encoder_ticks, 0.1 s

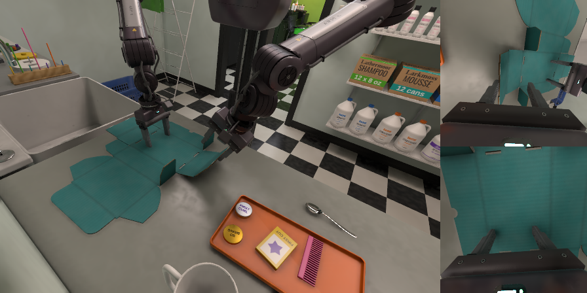R joints 74 16 -112 69 -53 -1 54, 498 -56 16, 0 13 -99, 100 0 0, 80. L joints 79 48 -108 82 -47 20 126, 511 188 99, -1 -47 -88, -1 -88 47, 60. Torso joints 932. Base. Camera 914 423 475, -69 -37 -62, -53 84 9
2886,2232,771,2829,1440,2037,2662,80,2947,2591,820,2978,1511,2272,3482,60,932,0,0,2048

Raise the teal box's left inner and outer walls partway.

2869,2224,764,2805,1458,2040,2651,80,2969,2578,825,3009,1511,2268,3527,60,931,0,0,2048
